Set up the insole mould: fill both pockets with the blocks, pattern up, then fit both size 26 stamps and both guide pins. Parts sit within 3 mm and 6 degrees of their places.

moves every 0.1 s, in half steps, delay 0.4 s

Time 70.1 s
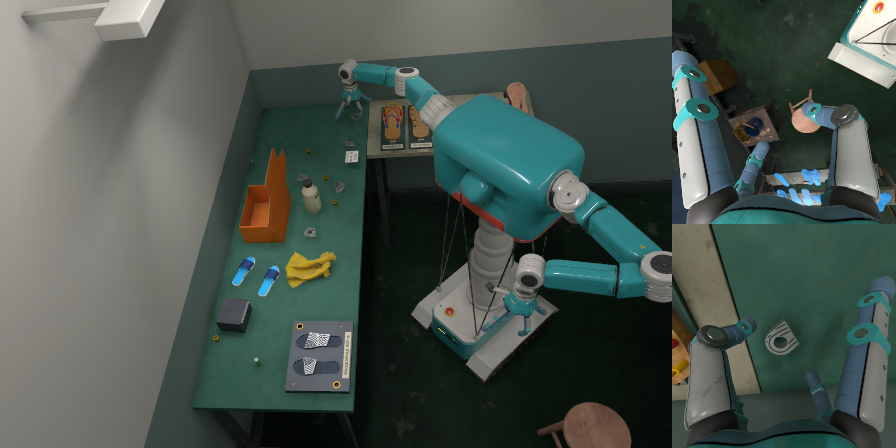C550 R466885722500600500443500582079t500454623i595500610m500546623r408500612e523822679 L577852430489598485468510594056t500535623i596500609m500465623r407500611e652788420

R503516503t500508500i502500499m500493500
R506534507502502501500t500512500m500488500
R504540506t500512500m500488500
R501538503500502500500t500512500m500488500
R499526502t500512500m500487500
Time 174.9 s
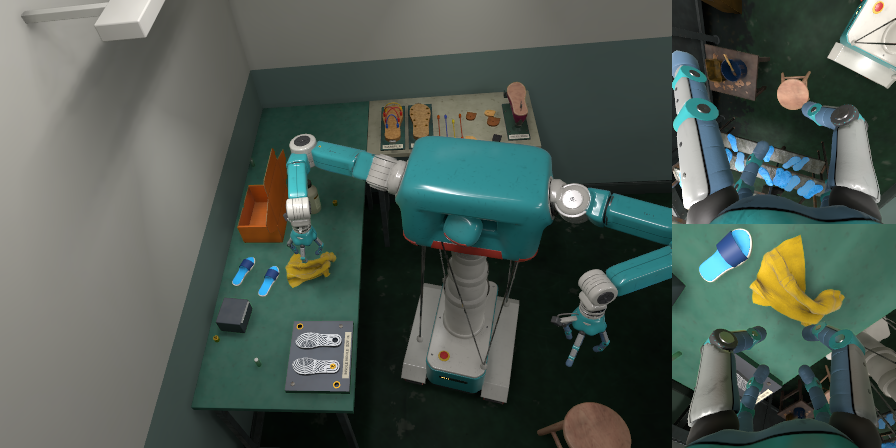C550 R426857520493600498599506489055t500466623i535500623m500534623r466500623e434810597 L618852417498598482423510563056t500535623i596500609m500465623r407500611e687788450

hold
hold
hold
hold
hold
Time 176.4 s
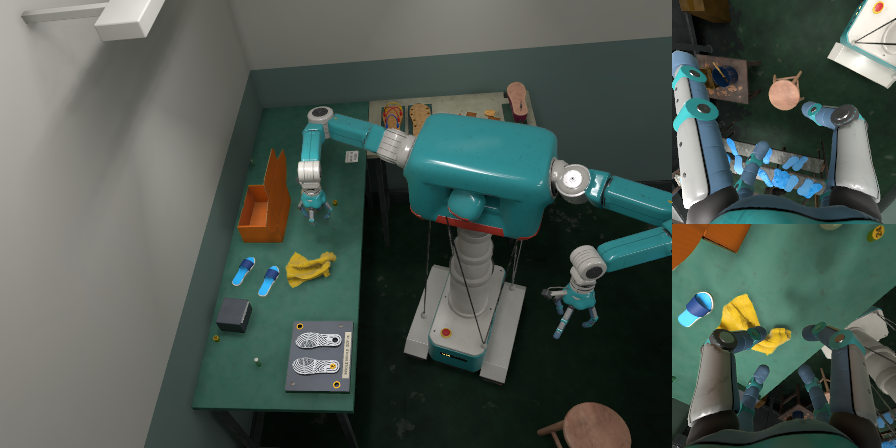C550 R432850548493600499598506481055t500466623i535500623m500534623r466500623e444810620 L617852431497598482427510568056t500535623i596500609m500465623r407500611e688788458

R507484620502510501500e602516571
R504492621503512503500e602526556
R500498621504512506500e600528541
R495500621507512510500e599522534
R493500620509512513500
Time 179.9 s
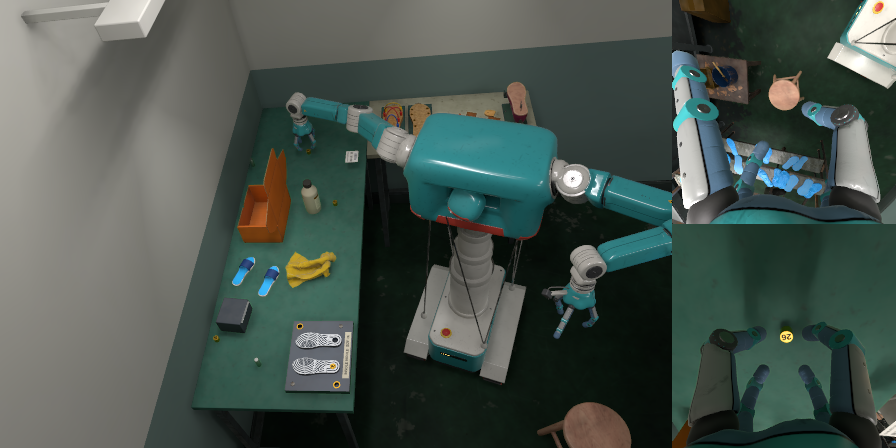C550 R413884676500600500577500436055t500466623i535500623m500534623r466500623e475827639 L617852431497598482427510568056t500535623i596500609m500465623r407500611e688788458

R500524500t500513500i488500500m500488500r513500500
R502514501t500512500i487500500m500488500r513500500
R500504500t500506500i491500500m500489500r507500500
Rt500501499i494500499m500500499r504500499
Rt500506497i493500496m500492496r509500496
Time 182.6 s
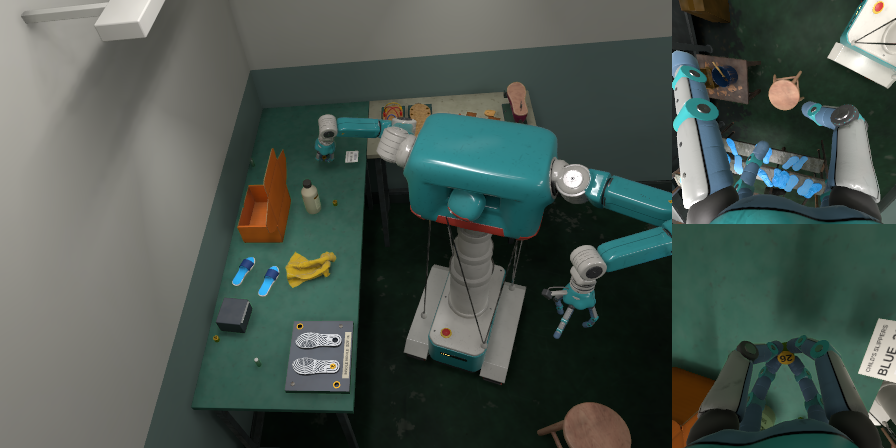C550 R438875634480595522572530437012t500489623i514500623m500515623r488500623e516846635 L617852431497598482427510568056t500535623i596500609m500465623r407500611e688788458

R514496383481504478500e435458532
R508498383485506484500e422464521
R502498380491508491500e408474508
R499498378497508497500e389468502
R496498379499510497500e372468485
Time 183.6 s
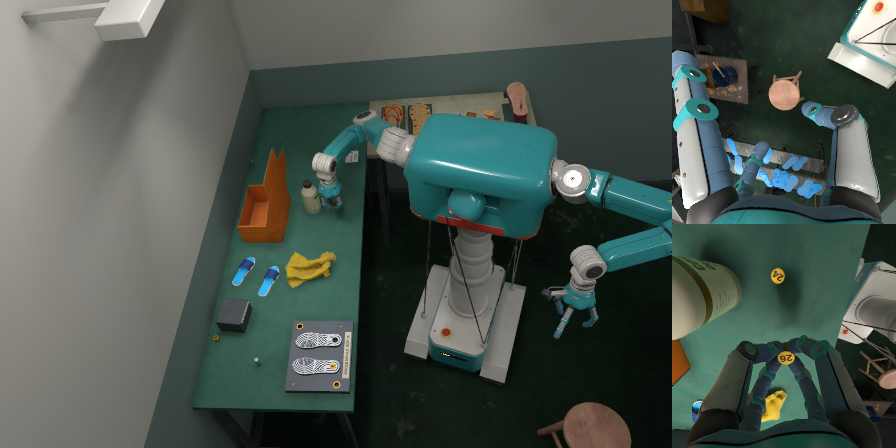C550 R443876572500600500567500426012t500489623i514500623m500515623r488500623e474834636 L617852431497598482427510568056t500535623i596500609m500465623r407500611e688788458

R488496382495510506500e416502395
R488496382491508511500t500517490i474501483r525501483e436516396
R490496383486506516500i474501483r525501483e452522399
R492496384483506518500i474501483r525501483e467534404
R494496383479506517500i474501483r525501483e486554406
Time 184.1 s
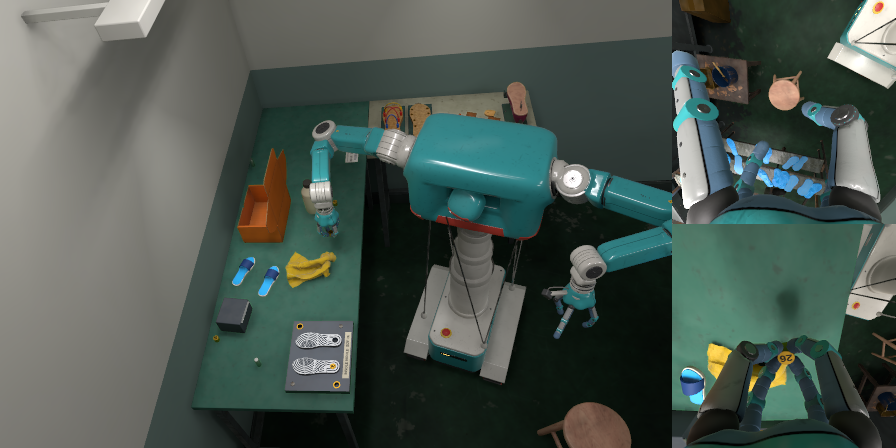C550 R440876539498600500560501420012t500489623i514500623m500515623r488500623e441827611 L617852431497598482427510568056t500535623i596500609m500465623r407500611e688788458

R499496383476504513500i474501483r525501483e498558409
R501498384476502513500i474501483r525501483
R502498384478500510500i474502483m501473483r525502483
R505496383484500501500i474502483m501473483r525502483
R508496383492502494500i474502483r525502483
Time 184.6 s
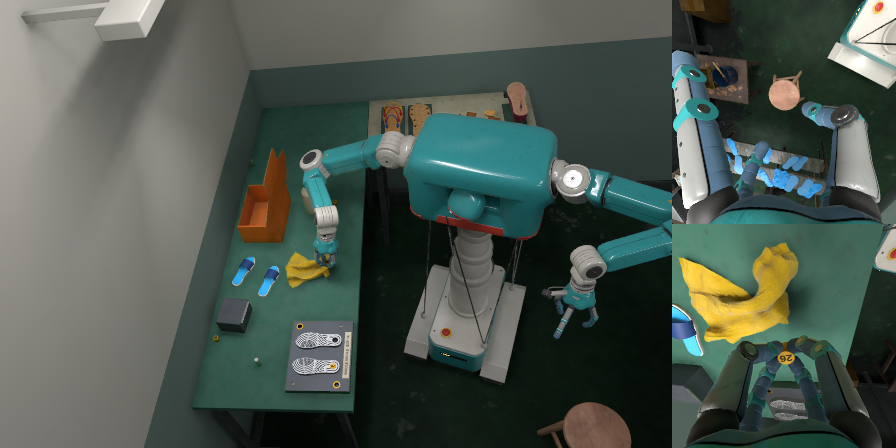C550 R438876506483597484556496417012t500489623i514500623m500515623r488500623e434837584 L617852431497598482427510568056t500535623i596500609m500465623r407500611e688788458

R510496382501500489500i474502483r525502483
R512498387512500483500i474502483r525502483
R513498396525500479500i474502482m501473482r525502483e520470360
R511500404532500477500i474502482m501473482r525502483
R511506415528500482500i474502482m501473482r525502483
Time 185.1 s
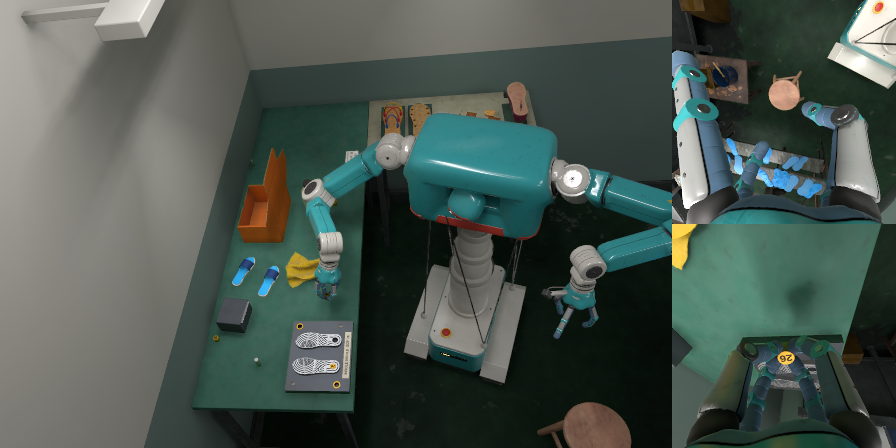C550 R440876473483595475555488417012t500489623i514500623m500515623r488500623e436845555 L617852431497598482427510568056t500535623i596500609m500465623r407500611e688788458

R510516430521500488500i474502483m501473483r525502483
R507522457i474502483m501473483r525502483
R502520481503502499500i474502483m501473483r525502483
R498512495i474502482m501473482r525502483
Ri474502482m501473482r525502483
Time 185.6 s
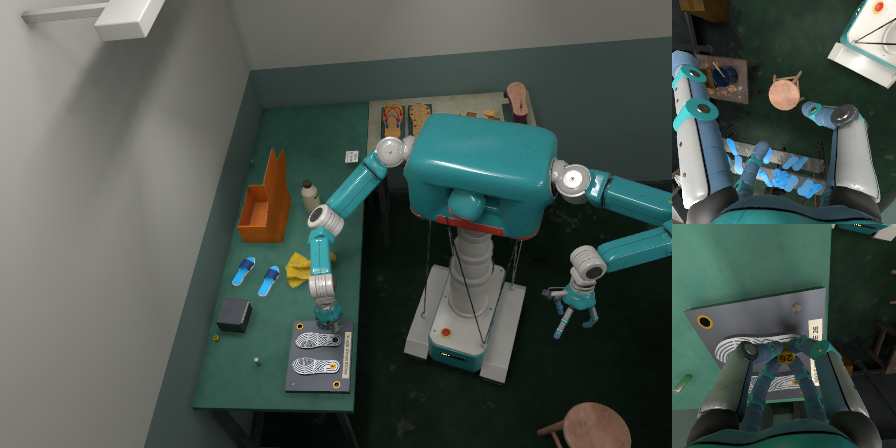C550 R443879448499600499554500416012t500489623i513500623m500515623r488500623e445836520 L617852431497598482427510568056t500535623i596500609m500465623r407500611e688788458

Ri474502483m501473483r525502483
Ri474502483m501473483r525502483
Ri474502483m501473483r525502484
Ri474502482m501473482r525502483
Ri474502482m501473482r525502483
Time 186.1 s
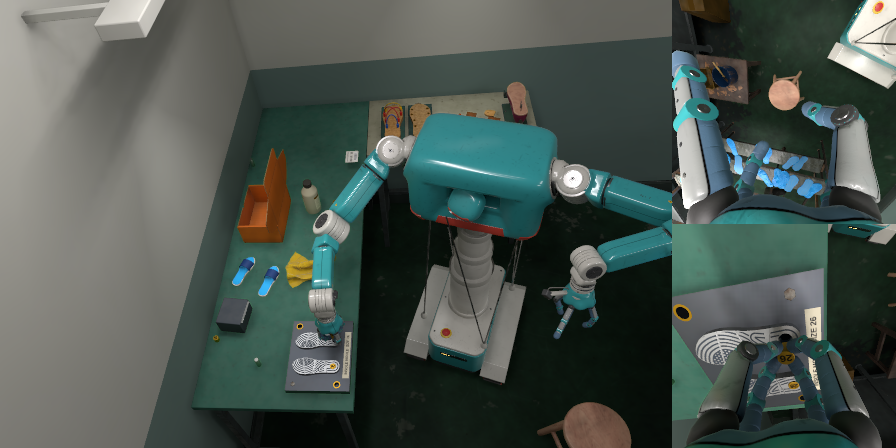C550 R444883445500600501554501416012t500489623i513500623m500515623r488500623e448835517 L617852431497598482427510568056t500535623i596500609m500465623r407500611e688788458

Ri474502482m501473482r525502483
Ri474502483m501473483r525502484
Ri474502483m501473483r525502484
Ri474502482m501473482r525502483
Ri474502482m501473482r525502483
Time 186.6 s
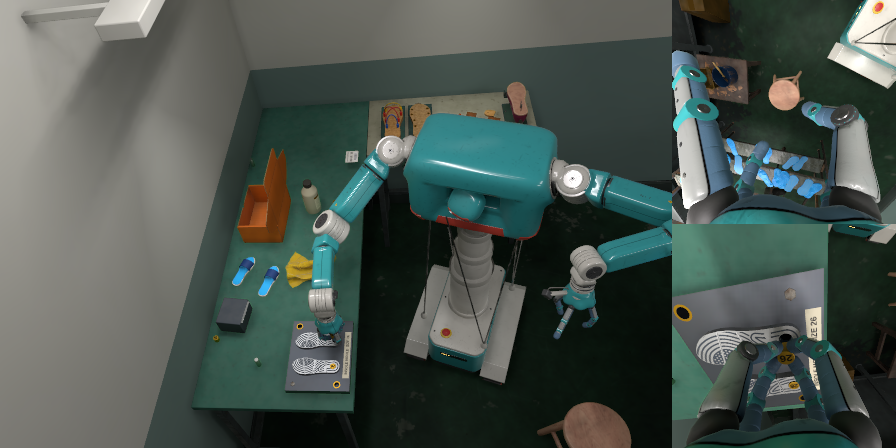C550 R443883445500600501554501416012t500489623i513500623m500515623r488500623e448835517 L617852431497598482427510568056t500535623i596500609m500465623r407500611e688788458

Ri474502482m501473482r525502483
Ri474502483m501473483r525502484
R501496503i474502483m501473483r525502484
Ri474502482m501473482r525503483
Ri474503483m501473482r525503483
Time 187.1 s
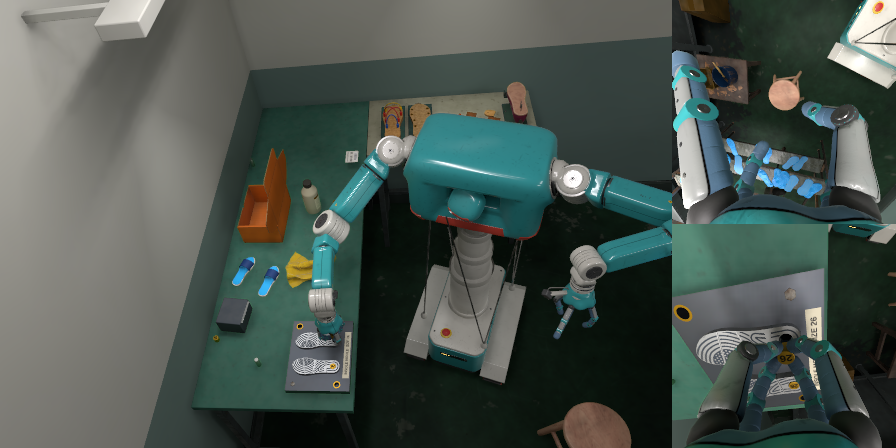C550 R443883445500600501554501416012t500489623i513500623m500515623r488500623e448835517 L617852431497598482427510568056t500535623i596500609m500465623r407500611e688788458

Ri474503482m501473482r525503483
R502500501i474503482m501473482r525503483
R502504501497500501500i474503483m501473483r525503484
R502508501i474503483m501473483r525503484
R501510503i474503482m501473482r525503483
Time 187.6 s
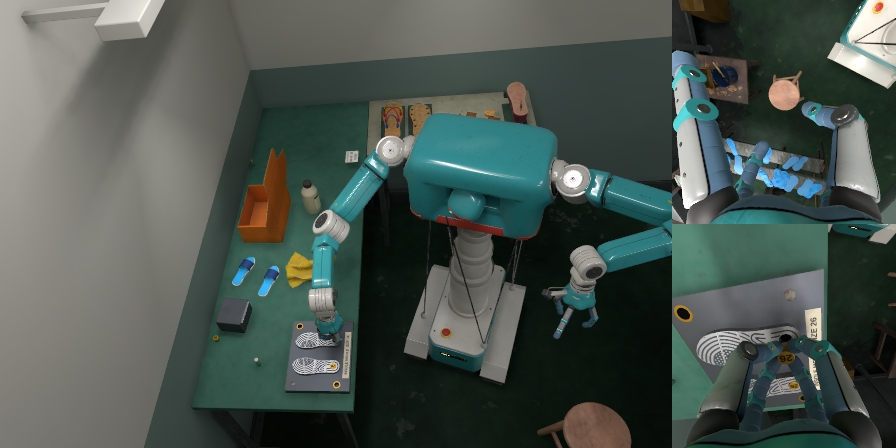C550 R443883446500600501554501416012t500489623i513500623m500515623r488500623e448835517 L617852431497598482427510568056t500535623i596500609m500465623r407500611e688788458

R502510501i474503483m501473482r525503483
R502510501i474503482m501473482r525503483
R502508501i474503482m501473482r525503483
R499506502i474503482m501473482r525503483
R499504502i474503482m501473482r525503483
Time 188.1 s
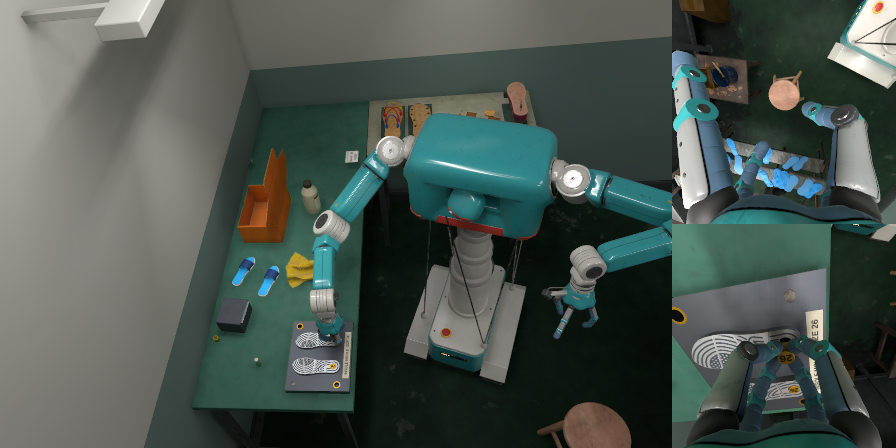C550 R444885446499600500554500416012t500489623i513500623m500515623r488500623e448837518 L617852431497598482427510568056t500535623i596500609m500465623r407500611e688788458

R499504502i474503482m501473482r525503483
R502504501i474503483m501473483r525503484
R502502501i474503483m501473483r525503484
Ri474503483m501473483r525503484
R499500502i474503483m501473483r525503484
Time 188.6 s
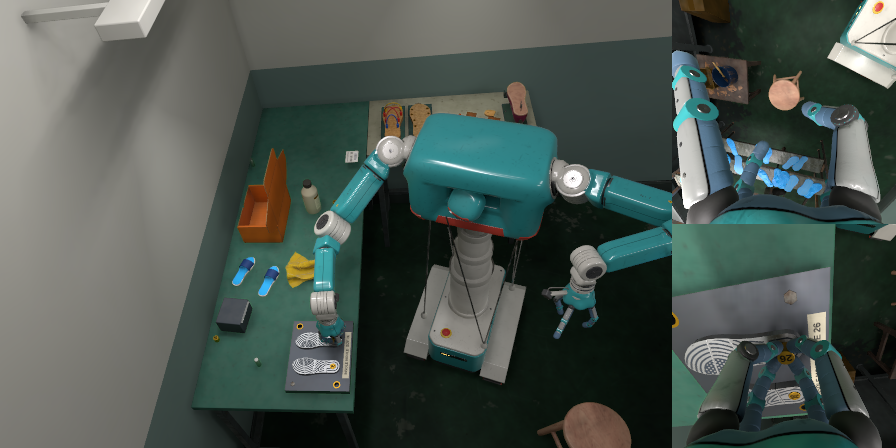C550 R444888446499600500554500416012t500489623i513500623m500515623r488500623e448837518 L617852431497598482427510568056t500535623i596500609m500465623r407500611e688788458

Ri474503483m501473483r525503484
Ri474503483m501473483r525503484
Rt500515491i476502485m501475485r523502486
R502498501t500507496i488501494m501488494r511502494
Rt500499500i501500500m500501500r499500500
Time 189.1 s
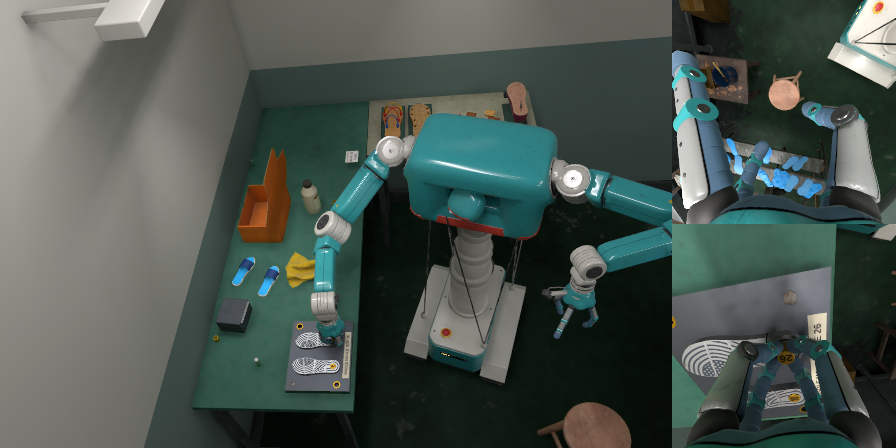C550 R444888445499600499554500416012t500489623i513500623m500515623r488500623e449838518 L617852431497598482427510568056t500535623i596500609m500465623r407500611e688788458

Rt500498500i502500500m500502500r498500500
R502498501t500497500i503500500m500503500r497500500
Rt500497500i503500500m500503500r497500500
R502496501t500495500i504500500m500503500r495500500
R502490501i504500500r495500500
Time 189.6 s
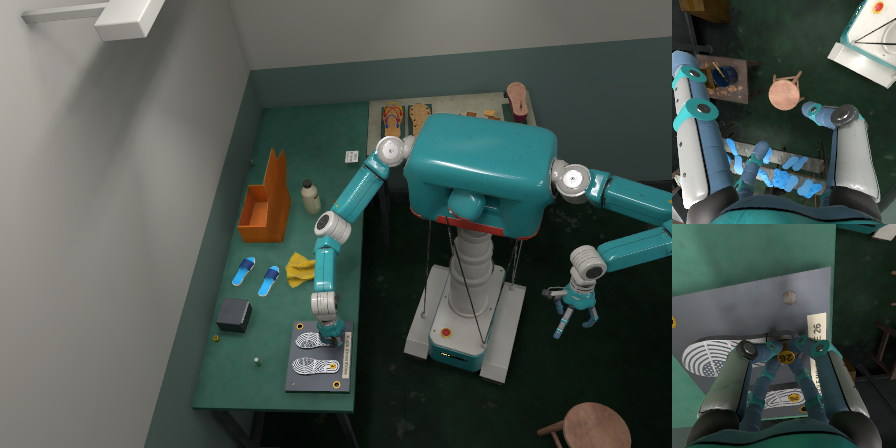C550 R444888445499600500554500416016t500487623i515500623m500517624r486500624e449838518 L617852431497598482427510568056t500535623i596500609m500465623r407500611e688788458

R501480498i502500500m500501500r497500500
R501476498i499500500m500498500r499500500
R503476499i499500500
R502482501
hold
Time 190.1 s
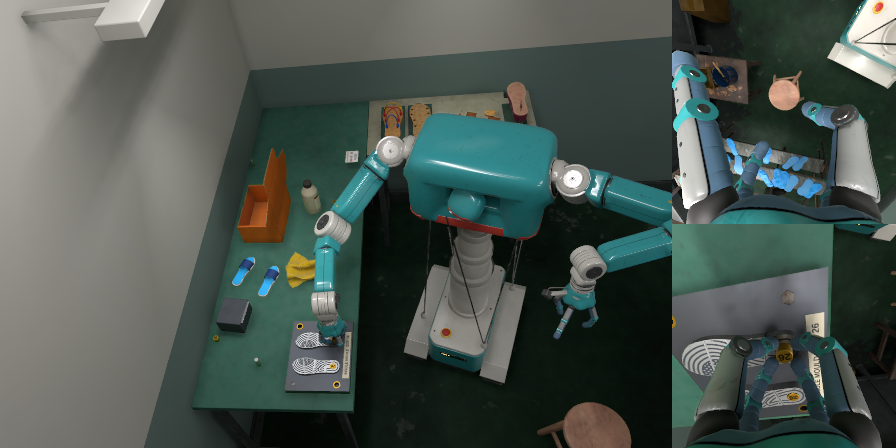C550 R444886445499600500554500416025t500482623i519500623m500520623r481500623e448837518 L617852431497598482427510568056t500535623i596500609m500465623r407500611e688788458

hold
R499498502500498500500t500502500i498500500m500498500r502500500
R499500502t500505500i495500500m500494500r506500500
Rt500505500i495500500
R500500500t500505500i495500500m500494500r506500500
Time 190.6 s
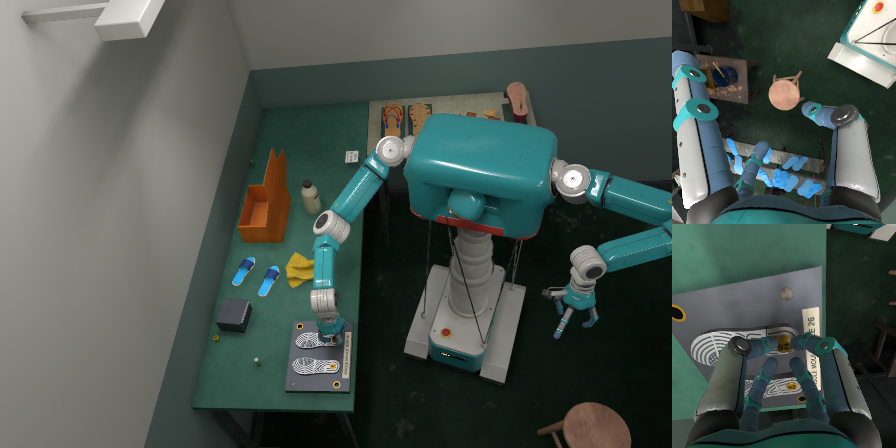C550 R444884445499600500554500416023t500482623i519500623m500518623r481500623e448836517 L617852431497598482427510568056t500535623i596500609m500465623r407500611e688788458

Rt500505500i494500500m500494500r506500500
Rt500505500i494500500m500494500r506500500
R501498503t500505500i494500500m500494500r506500500
R501500503t500505499i494500499m500493499r507500499
Rt500505499i494500499r506500499
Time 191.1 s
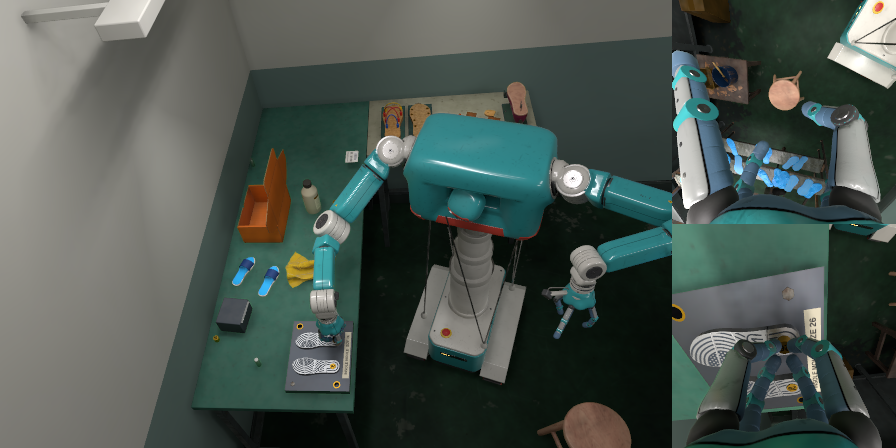C550 R444884445499600500554500416010t500488623i513500624m500511624r488500624e448836517 L617852431497598482427510568056t500535623i596500609m500465623r407500611e688788458

R500502500t500503498i495500497m500494497r506500497
R500506500t500505497i492500496m500491495r509500495
R502508501
R501510503t500505498m500492496r508500496
R499512502
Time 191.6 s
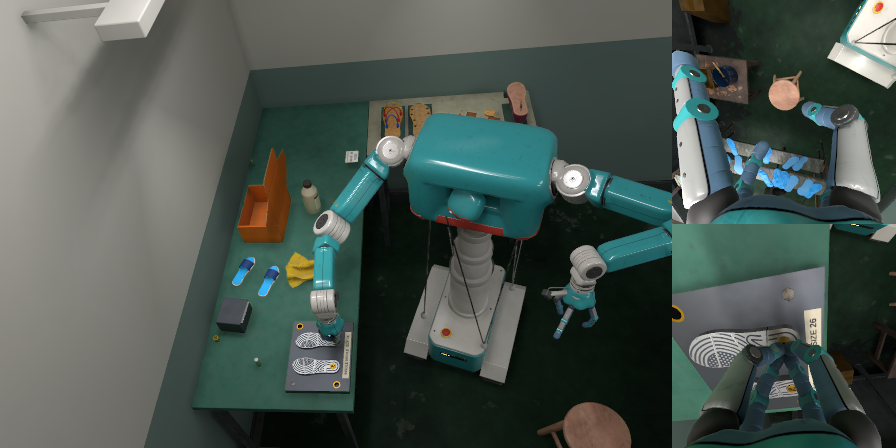C550 R444885445499600500554500416001t500493624i508500624m500507625r492500625e448836517 L617852431497598482427510568056t500535623i596500609m500465623r407500611e688788458

R499512502
R499510502
R499510502
R499512502m500493496
R499514502r507500496
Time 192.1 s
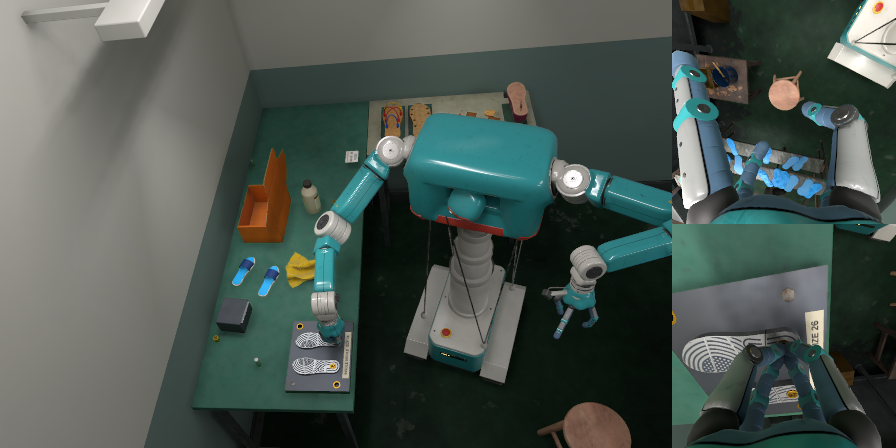C550 R444888445499600499554500416000t500493623i508500624m500506624r493500624e449837517 L617852431497598482427510568056t500535623i596500609m500465623r407500611e688788458

R499512502
R501508503t500504498
R501502503t500510494i485500491m500484491r516500491
R501498503500500500500t500516489i476500483m500476483r524500483
R501494503t500518487i473500480m500473479r527500479
R499492502i474500481m500473480r527500480
Rt500517489
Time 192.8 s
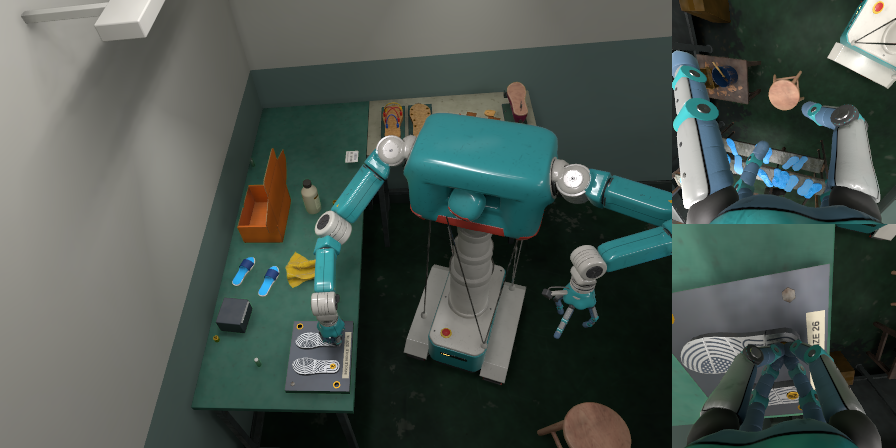C550 R444888445499600499554500416000t500493623i507500624m500506624r493500624e449837517 L617852431497598482427510568056t500535623i596500609m500465623r407500611e688788458

hold
hold
R502484501t500514490i478500484m500477483r523500483
R501468503499498502500t500501496i493500493m500493493r508500493
R499438506498496504500t500487500i511500499m500512499r489500499
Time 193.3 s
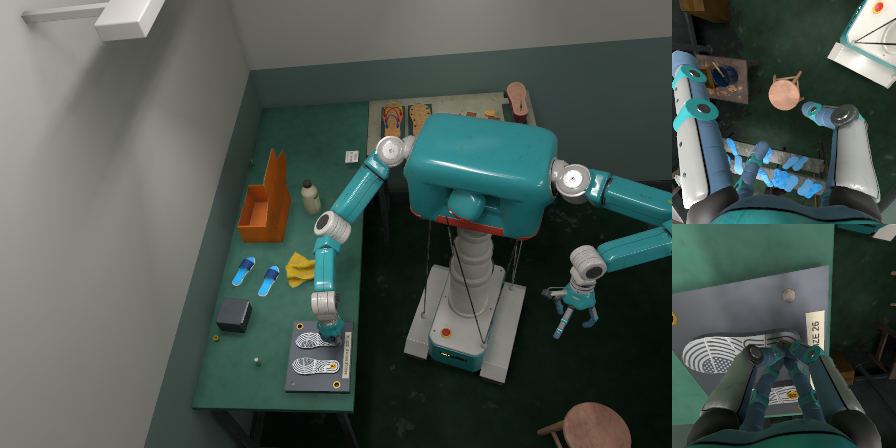C550 R444887445499600499554500416000t500495623i506500623m500505623r494500623e448837518 L617852431497598482427510568056t500535623i596500609m500465623r407500611e688788458

R497410512496496505500t500482501i518500500m500519500r482500500
R491392524492494507500m500517501
R487392538490492513500t500492501i511500502
R478398552485490517500i504500501
R473406564482490520500m500501500r499500500e446470574
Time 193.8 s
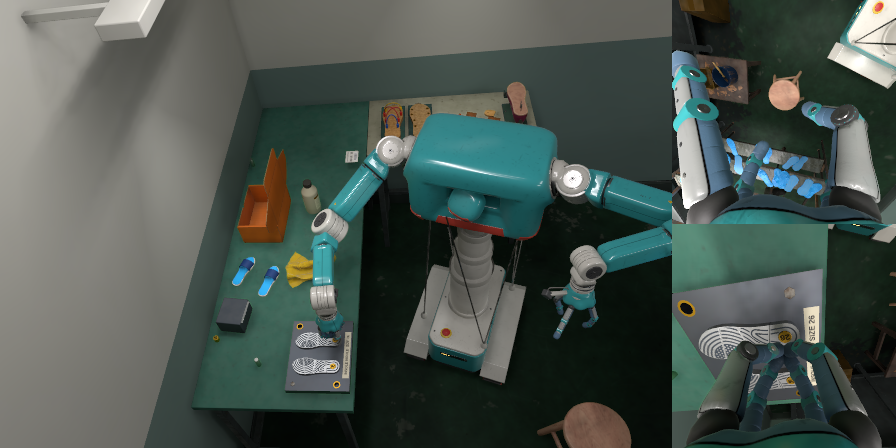C550 R444875446497600497556500417015t500484622i513500622m500513622r487500622e445833519 L617852431497598482427510568056t500535623i596500609m500465623r407500611e688788458

R466418579481490522500e444464589
R463428586483490523500e444450607
R460440592492490518500e456442601
R458448595500490513500e466434603
R458454597507490508500e476430606
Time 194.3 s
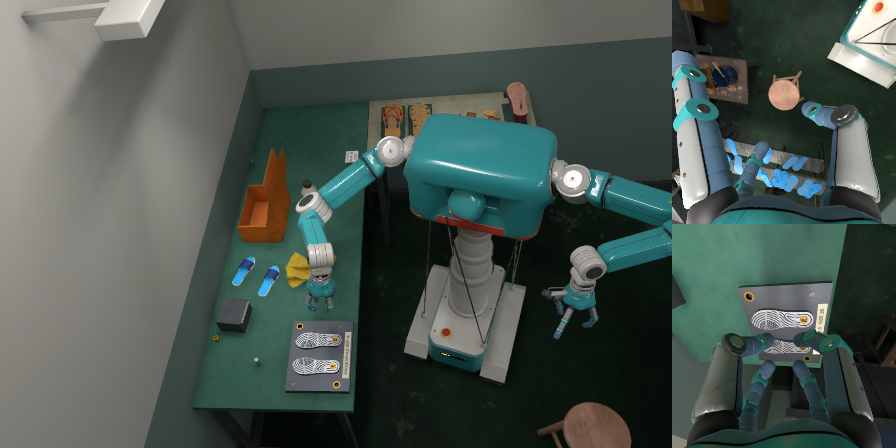C550 R435847463479596480564498423034t500476623i523500623m500524623r476500623e432824536 L617852431497598482427510568056t500535623i596500609m500465623r407500611e688788458

R454456600509492504500e488432602
R451458601510492502500e499434607
R453462597508492502500e511426604
R462472584504494502500e517450592
R471486568501494503500e516496567
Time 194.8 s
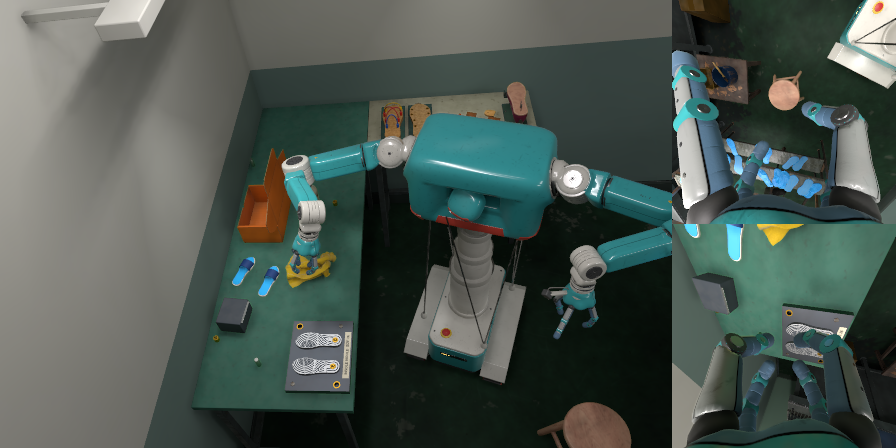C550 R424835487472594479570505429034t500476623i523500623m500524623r476500623e423806565 L617852431497598482427510568056t500535623i596500609m500465623r407500611e688788458

R478504547e511514547
R485514528
R494510513501500503500
R497504505
hold
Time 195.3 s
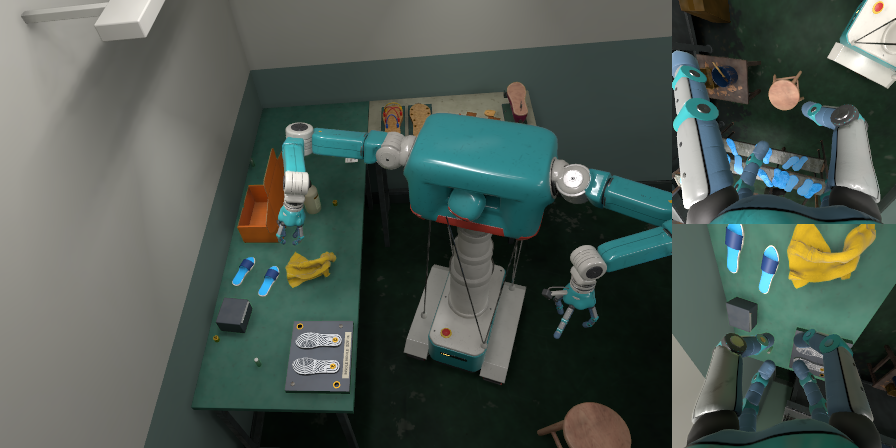C550 R414830507472594481574508433034t500476623i523500623m500524623r476500623e427798587 L617852431497598482427510568056t500535623i596500609m500465623r407500611e688788458

hold
hold
B499500496
B498500487
B496500474
R502496505 B494500462
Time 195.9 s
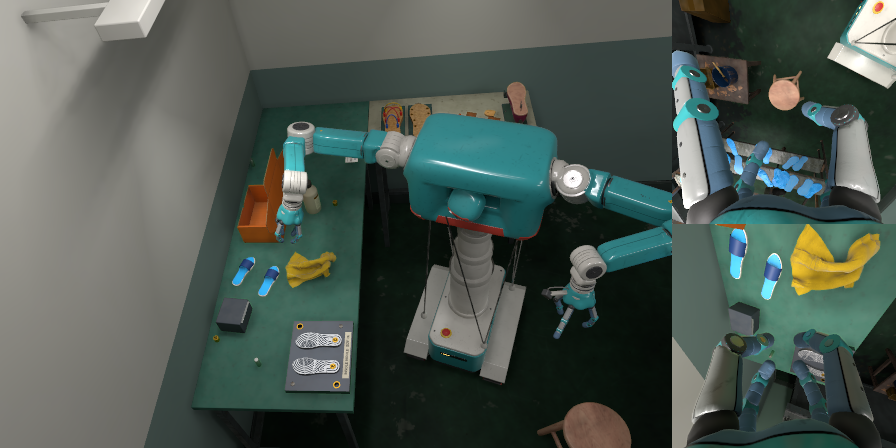C550 R413832509471594481574509433034t500476623i523500623m500524623r476500623e427800589 L617852431497598482427510568056t500535623i596500609m500465623r407500611e688788458

L499496502 B493499452
B492498444
R497500501 L496498498 B490497434
B489496426
B489494420
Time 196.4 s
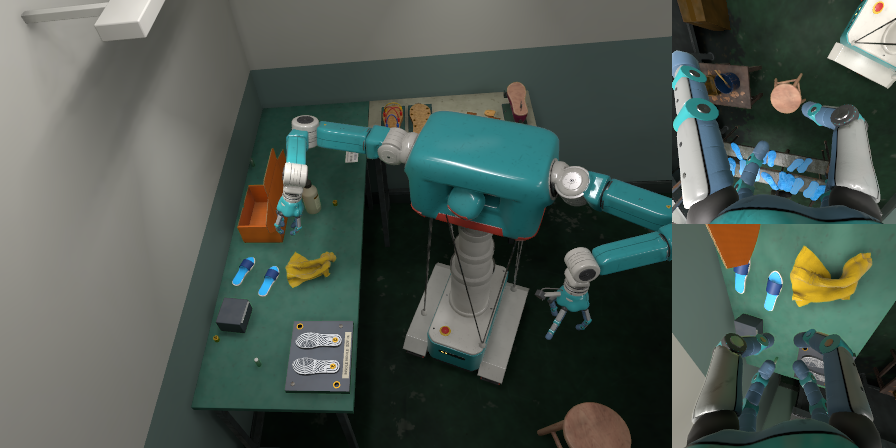C550 R413832524470594484568509427034t500476623i523500623m500524623r476500623e434800605 L609852429496598482433510573056t500535623i596500609m500465623r407500611e681788449

R500498500 B488493413
B488492408
R502496501500502500500 L502498501 B488490405
R499498502 L497500501 B489488404
B490487407
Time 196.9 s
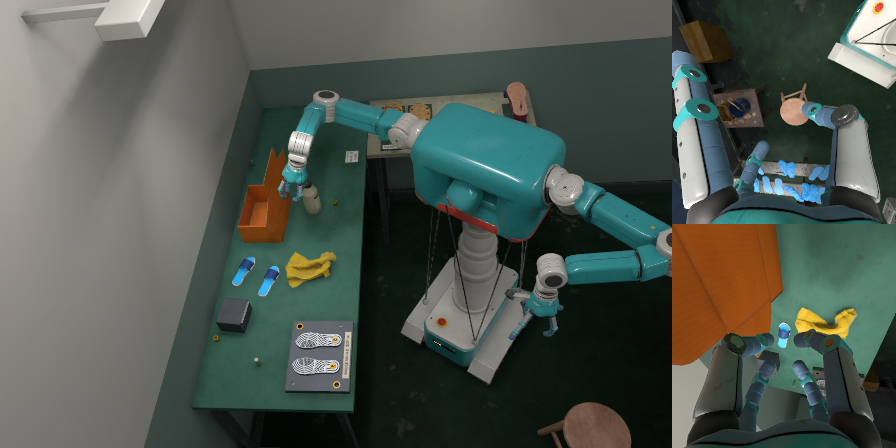C550 R415832563467594491550509414034t500476623i523500623m500524623r476500623e455800639 L586852427492598484451510586056t500535623i596500609m500465623r407500611e659788430

B491486412
R499498497 B492484424
B493482433
B493481445
L503498499 B494479457
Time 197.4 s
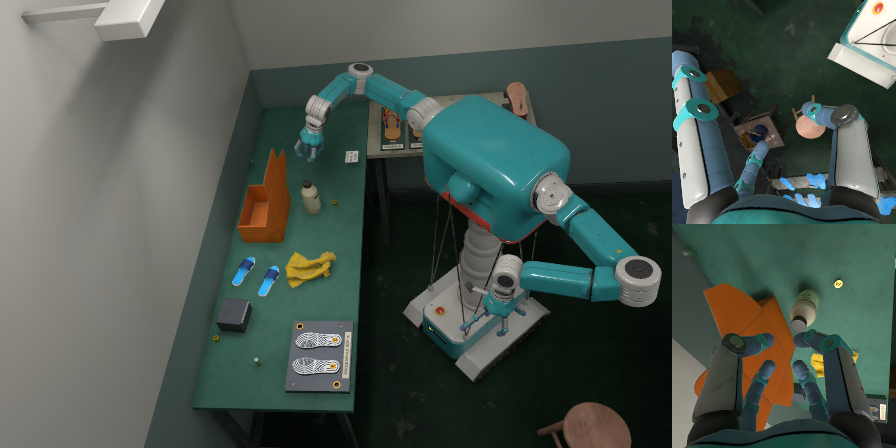C550 R430832610466594500524509403034t500476623i523500623m500524623r476500623e489800671 L557852432488598486476510597056t500535623i596500609m500465623r407500611e628788414

R501496498500498500500 B496478467
R498498499 B498477482
R496500498 B503477494
R499498497 L503498499 B513476496
B524476504
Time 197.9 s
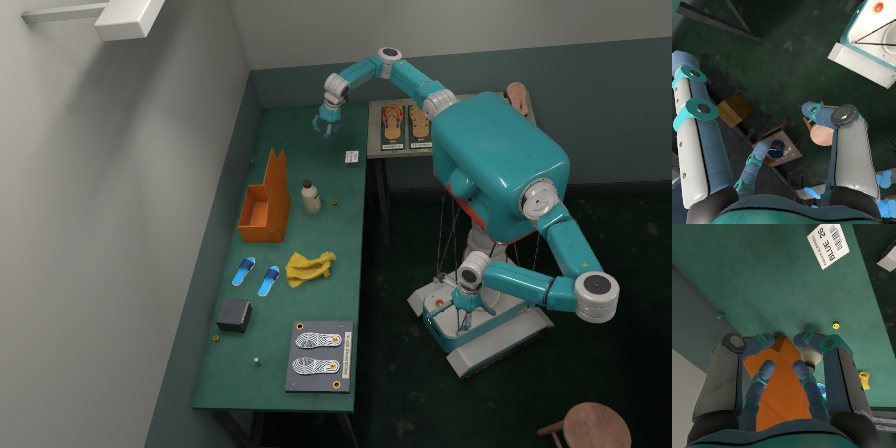C550 R445832636466594507506509401034t500476623i523500623m500524623r476500623e511800684 L538852438485598489494510599056t500535623i596500609m500465623r407500611e607788409

B534477505
L497500497 B543478500
B551478496
B557478493
B562479490
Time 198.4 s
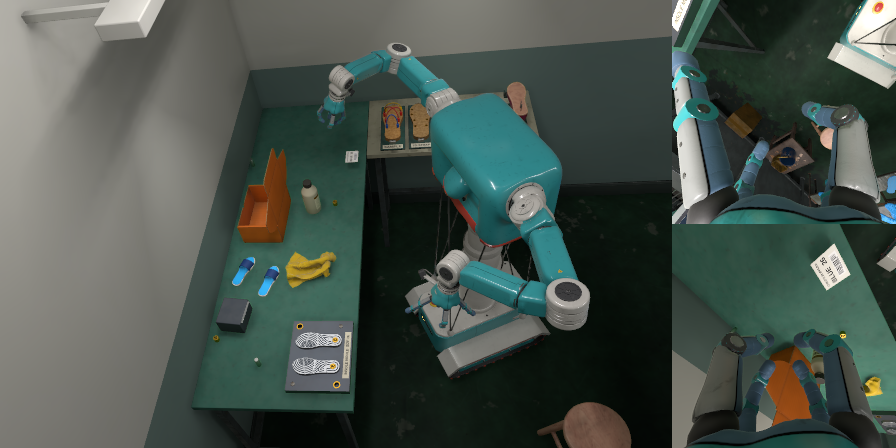C550 R443832643467594509499509400034t500476623i523500623m500524623r476500623e510800685 L521852439484598490502510599056t500535623i596500609m500465623r407500611e585788403

B564479489
B563479490
B560479492
B555479495
B549479498
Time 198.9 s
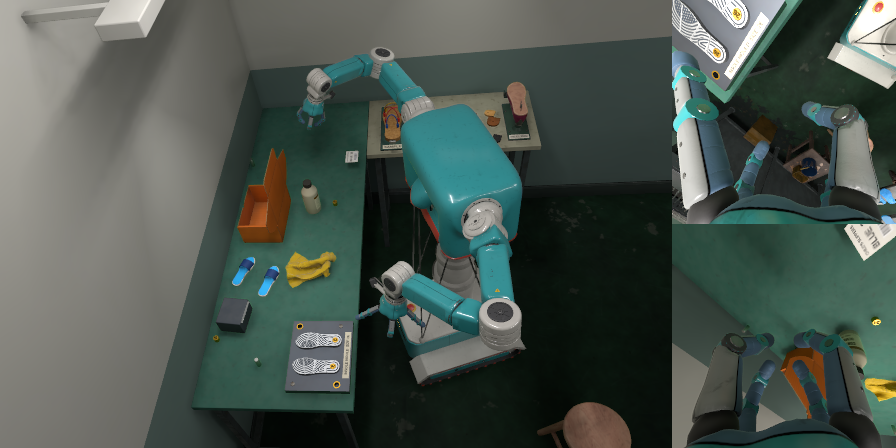C550 R422832646468594512490509401034t500476623i523500623m500524623r476500623e493800681 L480852435484598492512510599056t500535623i596500609m500465623r407500611e538788393

B540479502
B530479507
B519478513
B508478518
R504496500
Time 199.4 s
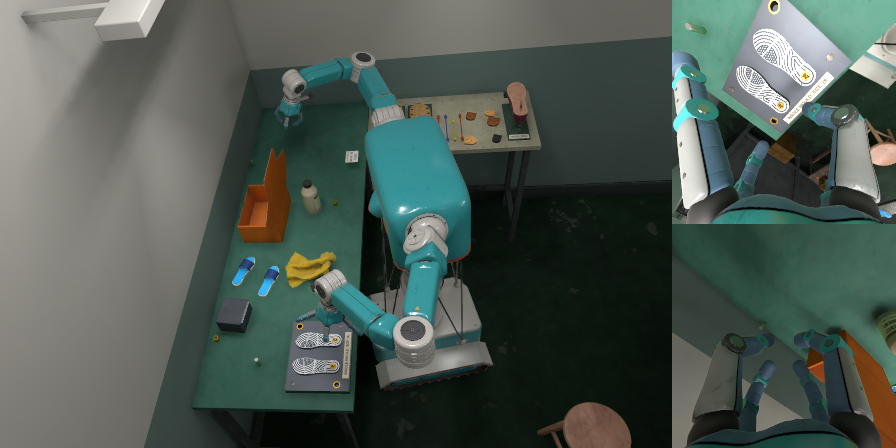C550 R401832651470594516479509403034t500476623i523500623m500524623r476500623e478800679 L435852435483598494522510597056t500535623i596500609m500465623r407500611e495788387

hold
hold
R502498501
hold
hold
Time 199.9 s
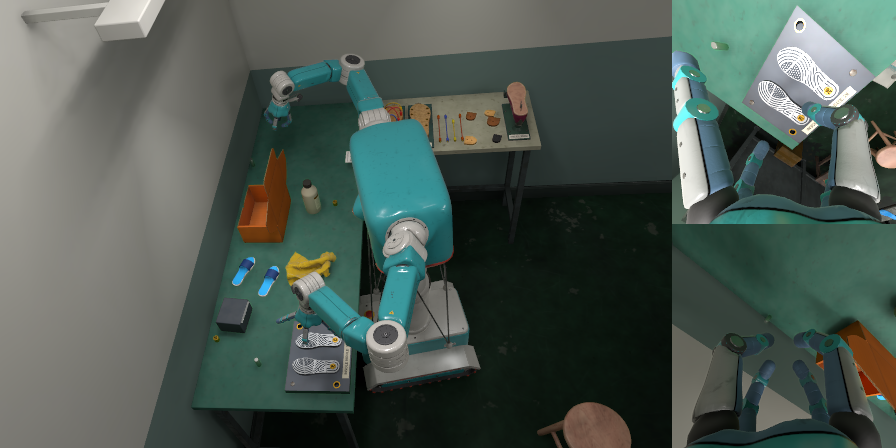C550 R393832648469594515481509402034t500476623i523500623m500524623r476500623e468800677 L432852433483598493520510597056t500535623i596500609m500465623r407500611e492788387

hold
Lr498500498 B500500500
Lt500504501i498500502m500496501r501500500
Lt500515503i491500507m500485503r506500505
R507496503 L501496503t500528502i483500511m500472502r513500508
